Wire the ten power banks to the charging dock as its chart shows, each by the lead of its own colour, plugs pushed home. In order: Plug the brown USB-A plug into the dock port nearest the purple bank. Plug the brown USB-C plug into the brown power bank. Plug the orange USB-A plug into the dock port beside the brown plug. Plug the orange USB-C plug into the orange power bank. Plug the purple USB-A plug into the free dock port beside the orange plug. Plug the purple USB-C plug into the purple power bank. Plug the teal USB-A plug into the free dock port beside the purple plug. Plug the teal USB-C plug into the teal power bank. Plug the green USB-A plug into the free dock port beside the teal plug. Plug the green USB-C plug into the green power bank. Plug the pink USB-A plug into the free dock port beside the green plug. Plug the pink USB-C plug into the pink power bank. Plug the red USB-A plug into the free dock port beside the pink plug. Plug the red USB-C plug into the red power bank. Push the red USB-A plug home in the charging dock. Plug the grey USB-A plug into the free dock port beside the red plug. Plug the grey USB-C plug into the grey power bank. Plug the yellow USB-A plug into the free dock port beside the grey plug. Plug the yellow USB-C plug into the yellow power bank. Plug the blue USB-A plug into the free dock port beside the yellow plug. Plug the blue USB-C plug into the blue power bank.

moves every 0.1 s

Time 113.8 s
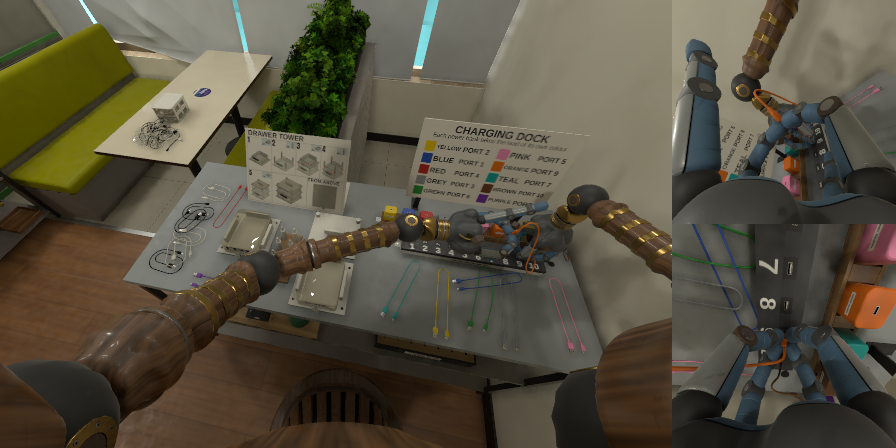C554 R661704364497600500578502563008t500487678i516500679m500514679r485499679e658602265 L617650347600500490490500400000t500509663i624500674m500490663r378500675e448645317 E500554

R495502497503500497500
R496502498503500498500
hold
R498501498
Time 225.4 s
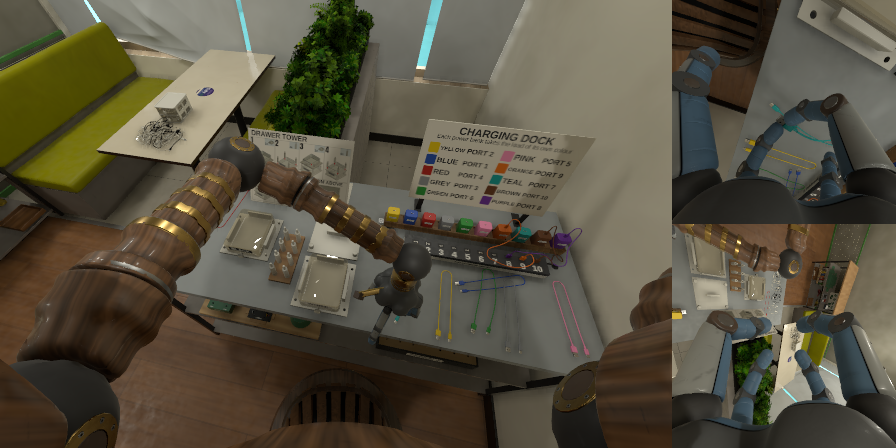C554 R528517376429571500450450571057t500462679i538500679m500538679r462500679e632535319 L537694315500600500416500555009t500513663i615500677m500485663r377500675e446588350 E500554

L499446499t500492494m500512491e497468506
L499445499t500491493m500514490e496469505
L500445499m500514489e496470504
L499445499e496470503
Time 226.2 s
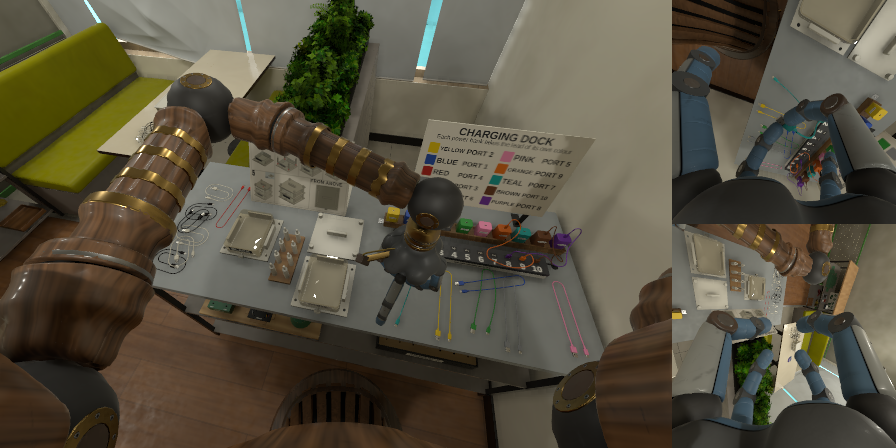C554 R528518376429571500450450571057t500462679i538500679m500538679r462500679e632535319 L537645316504600501416503555009t500513663i615500677m501485663r377500675e438560353 E500554

L496437503499500494500e477471498
L496437503500500494500e475474498
L495438504500501493500e475478496
L493439506500502493500e472479495
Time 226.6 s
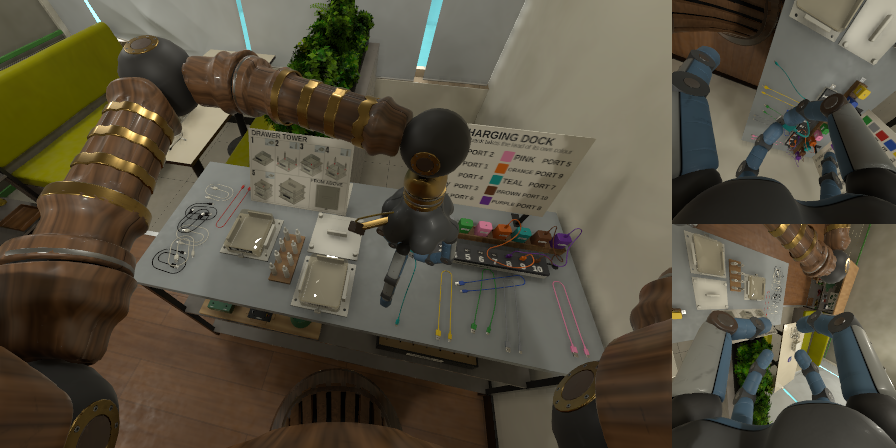C554 R528518376429571500450450571057t500462679i538500679m500538679r462500679e632535319 L536618318514599501417511555009t500513663i615500677m501485663r377500675e428548352 E500554

L489443512500505492500e466486494
L482449523502510490500e454499493
L474456532504515489500e445510491
L469460538505518488500e443517488
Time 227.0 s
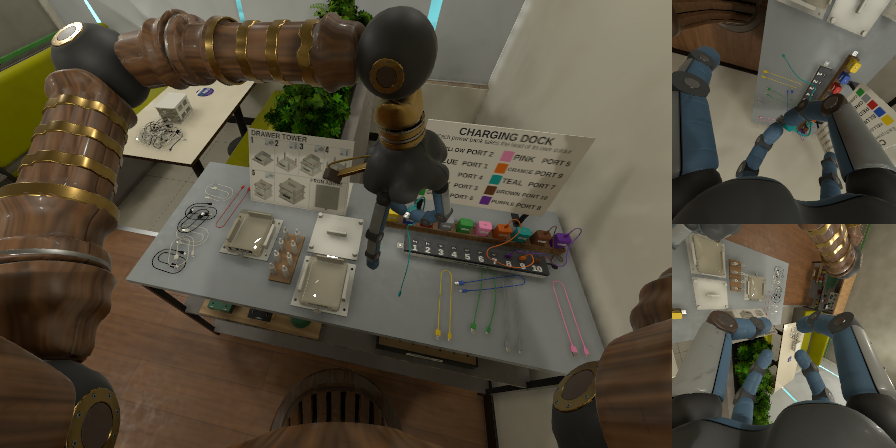C554 R528518376429571500450450571057t500462679i538500679m500538679r462500679e632535319 L529596327528596501428520567009t500513663i615500677m501485663r377500675e409545349 E500554

L467462541507519487500e444522485
L467463542508519487500
L467463542509519487500
L468463542510519488500
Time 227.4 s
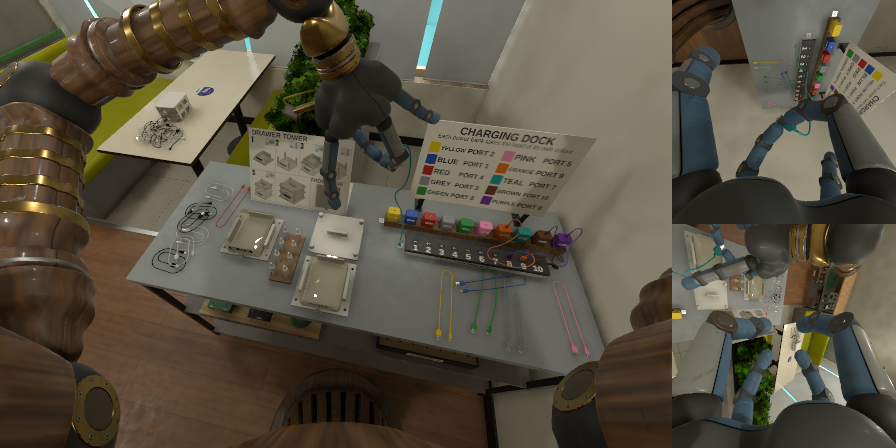C554 R528517376429571500450450571057t500462679i538500679m500538679r462500679e633535318 L516579345546589500455523587009t500513663i615500677m501485663r377500675e388555342 E500554

L468463542511518488500e472527487
L467463542512517487500e476523488
L467464542512517487500e483522490
L468466540512516488500e489521493
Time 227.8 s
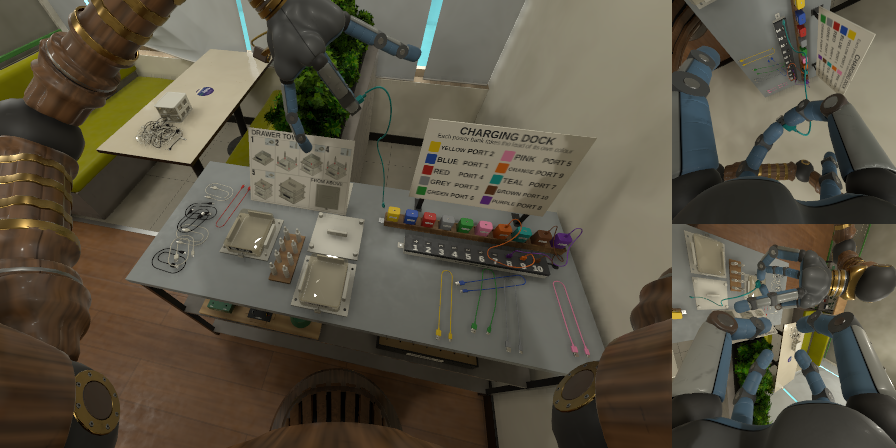C554 R528517376429571500450450571057t500462679i538500679m500538679r462500679e633535318 L503562364562579500485512598009t500513663i615500677m501485663r377500675e377565337 E500554

R497501498 L472469536512513489500
R492508498 L480477526509509492500
R485514498 L488486515506505495500
R476523498 L495494506503502498500
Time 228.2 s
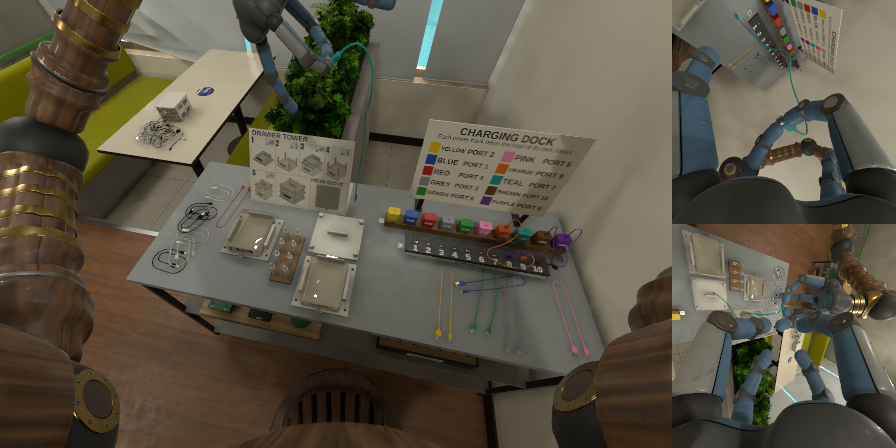C554 R525521376429571500450450571057t500462679i538500679m500538679r462500679e632537319 L494553376571570499501500600009t500513663i615500677m501485663r377500675e376570335 E500554

R470529498e493515511 L498498501
R467531498e493514510 Lt500492494i500500501m499512492
R469528497e492512510 Lt500495496i499500501m499508495r494500496
R477521498 Li499500501m499507496
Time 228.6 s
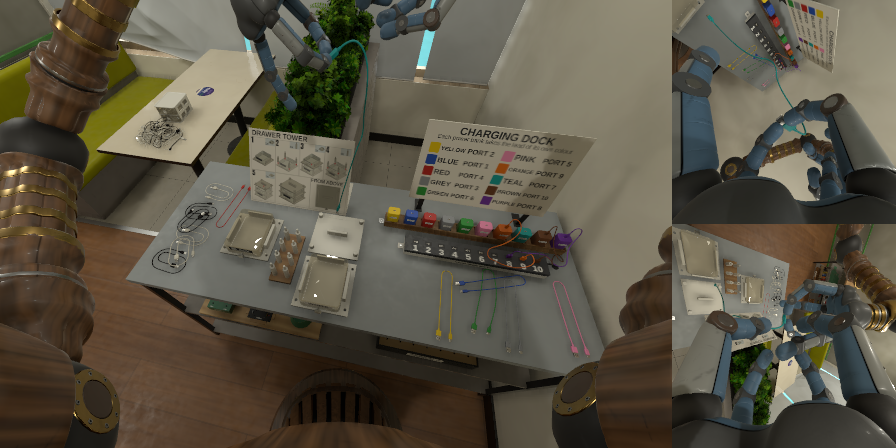C554 R511534376430571500450450571057t500462679i538500679m500538679r462500679e630542323 L494552376571570500501499600009t500513663i615500677m500485663r377500675e376570335 E500554

R486513498
Lm500507495
R499500498 Lt500496497i501500500
hold
